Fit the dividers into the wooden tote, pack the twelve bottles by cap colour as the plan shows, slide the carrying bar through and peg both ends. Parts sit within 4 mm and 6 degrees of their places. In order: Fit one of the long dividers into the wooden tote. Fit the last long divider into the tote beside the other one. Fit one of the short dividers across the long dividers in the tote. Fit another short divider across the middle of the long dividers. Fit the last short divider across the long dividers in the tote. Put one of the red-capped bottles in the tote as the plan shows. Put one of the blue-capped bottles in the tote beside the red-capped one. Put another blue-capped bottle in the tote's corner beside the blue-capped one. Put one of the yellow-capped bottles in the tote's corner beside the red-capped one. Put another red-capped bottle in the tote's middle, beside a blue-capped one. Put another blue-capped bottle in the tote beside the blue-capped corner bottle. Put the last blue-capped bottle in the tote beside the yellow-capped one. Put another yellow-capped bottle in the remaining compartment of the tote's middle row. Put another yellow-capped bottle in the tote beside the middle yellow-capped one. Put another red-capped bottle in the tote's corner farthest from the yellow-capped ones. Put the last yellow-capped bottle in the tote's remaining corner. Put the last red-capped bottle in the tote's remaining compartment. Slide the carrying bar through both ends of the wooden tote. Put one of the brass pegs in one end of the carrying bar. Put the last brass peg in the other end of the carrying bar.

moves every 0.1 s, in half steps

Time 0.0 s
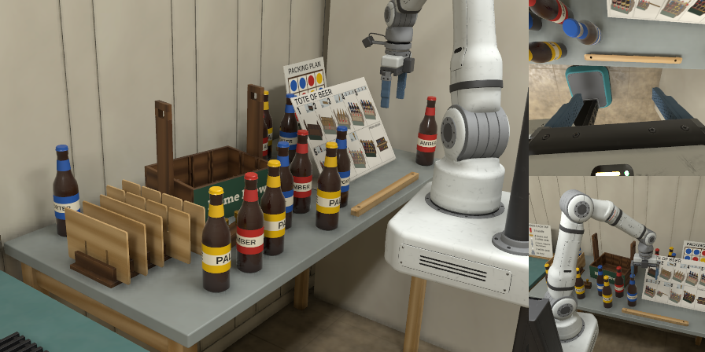C520 R590606683500600500551500586110e605498606

hold
R500494500
R500480500e501482498
R500462500e501464498
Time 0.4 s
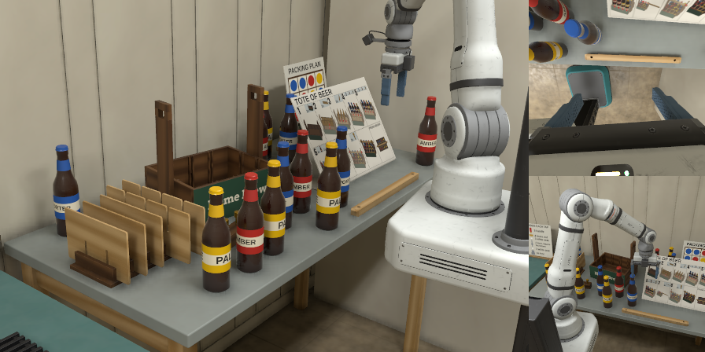C520 R590603683500600500551500586110e605497606

R500452500e500454500
R500456500e500456500
R500468500e500462504
hold
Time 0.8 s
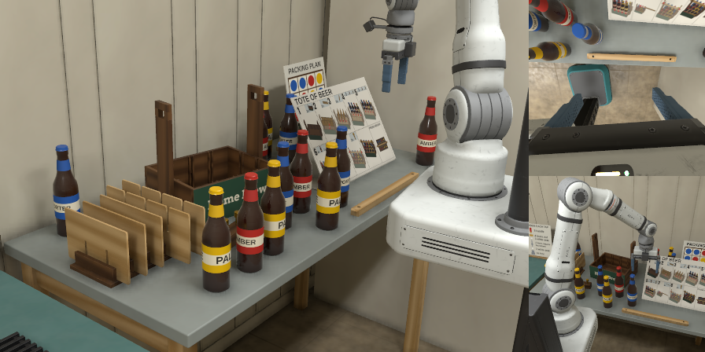C520 R590595683500600500551500586110e605488606

hold
hold
hold
hold
hold
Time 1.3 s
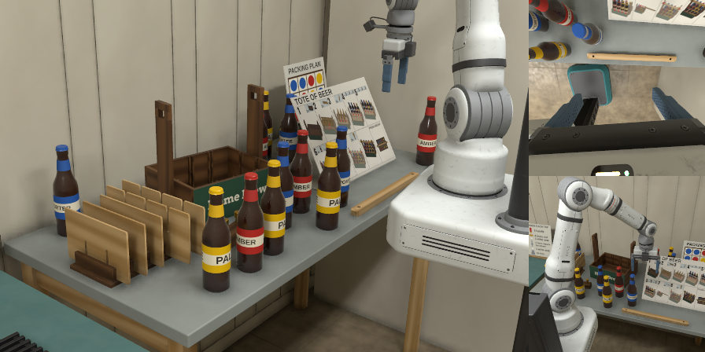C520 R590595683500600500551500586110e605488606

B505500503
B513500509
B522500517
B530501526
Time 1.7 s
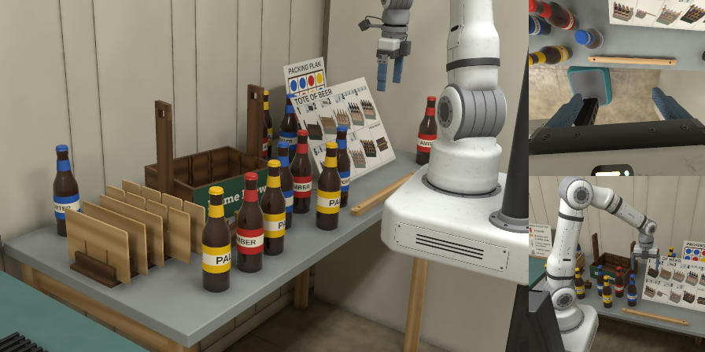C520 R585595685500600500550500587110e600488608

R496500500 B537501533
B543502540
B548502544
B551503548
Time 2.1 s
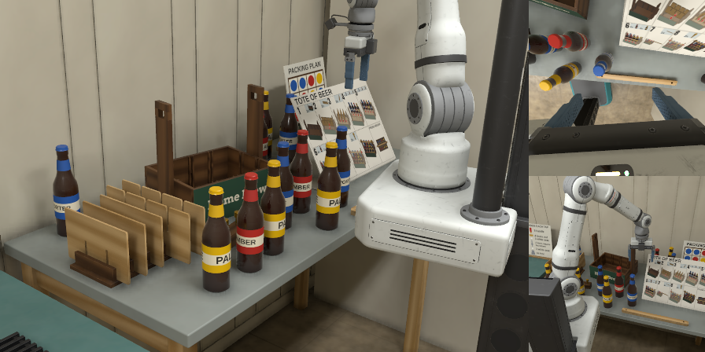C520 R562595690500600500544500590110e582488614

B552503551
B551503549
B548504547
B544505542
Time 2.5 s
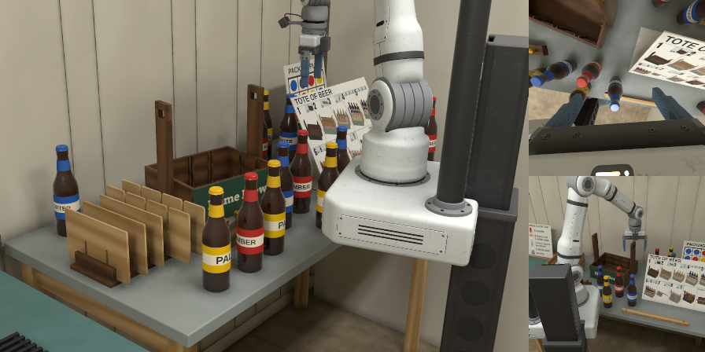C520 R531595694500600500534500594110e560488620

B538505536
B531506527
B522506514
R504500502 B513507501
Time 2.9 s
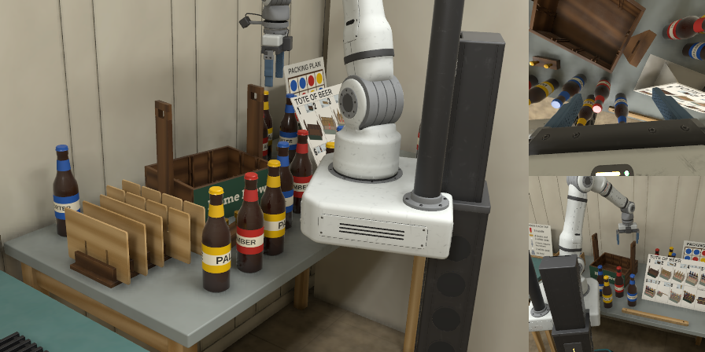C520 R508595693500600500525500597110e544488623

hold
hold
R501498499
hold
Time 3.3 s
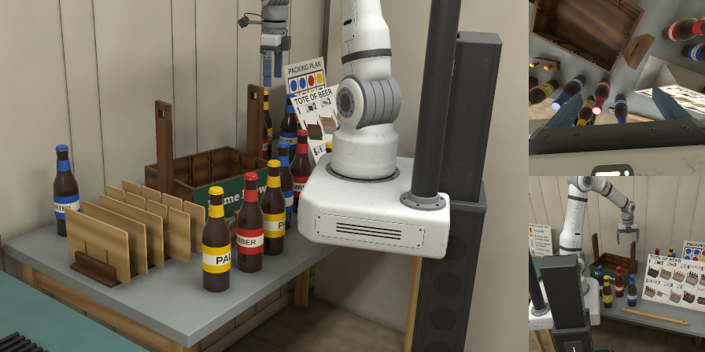C520 R508595693500600500526500597110e544488623

hold
R490492487500502500495 B500500500
R481486471500502500484
R466488447500504500500
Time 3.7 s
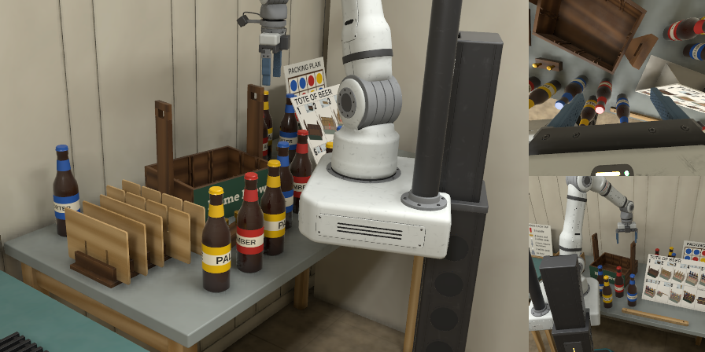C520 R507594691500600500527500596099e544487621

R450498429500506500477
R439508418500510500500
R437514410500512500473
R436516406499512501500
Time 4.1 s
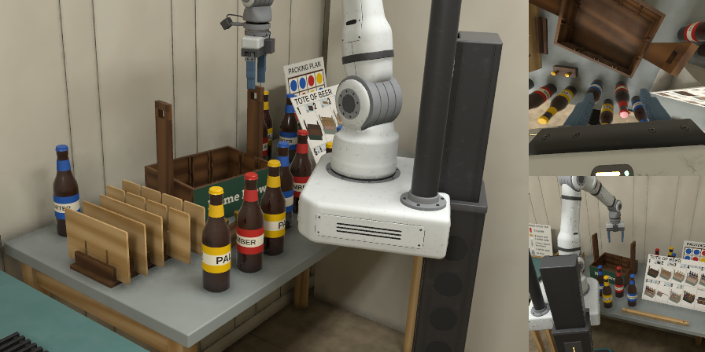C520 R496595675501600501533499595068e543485614

R435520408499512501470
R435522408499512501500
R435524408499512501478
R435524408499514501500
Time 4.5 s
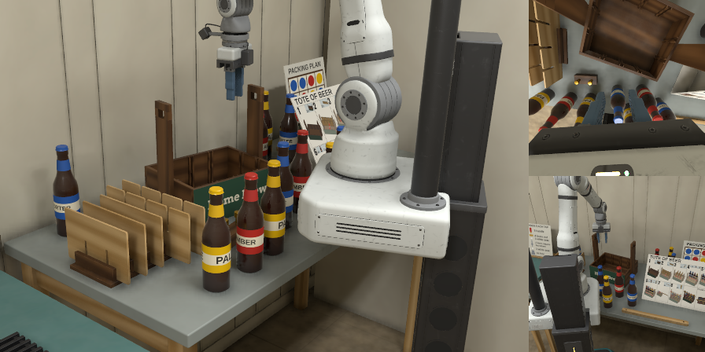C520 R482599656500600500540499591032e540485609

R435526408500514500500
R436528409500514500500
R436532409499514501500
R435532410499514501500
